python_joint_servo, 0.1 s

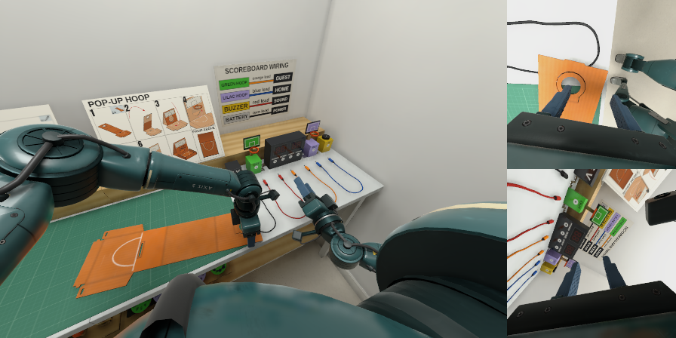R joints -24 62 -27 135 -64 -60 150, 396 -298 160, 99 -11 0, 7 70 71, 42. L joints 96 -11 -122 84 -79 58 -6, 368 -106 42, 0 0 -100, -99 11 0, 72. Torso joints 432. Base. Camera 108 -29 546, 70 -26 -66, -34 -94 0
right.servo_j([-0.420, 1.082, -0.468, 2.361, -1.122, -1.039, 2.613])
right.gripper.move(0.042)
left.servo_j([1.669, -0.198, -2.123, 1.458, -1.381, 1.021, -0.104])
left.gripper.move(0.072)
torso.move(0.432)
base.move(0.000, 0.000, 0.000)

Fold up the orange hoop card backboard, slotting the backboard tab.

right.servo_j([-0.419, 1.083, -0.469, 2.360, -1.121, -1.038, 2.610])
left.servo_j([1.656, -0.198, -2.133, 1.451, -1.389, 1.012, -0.106])
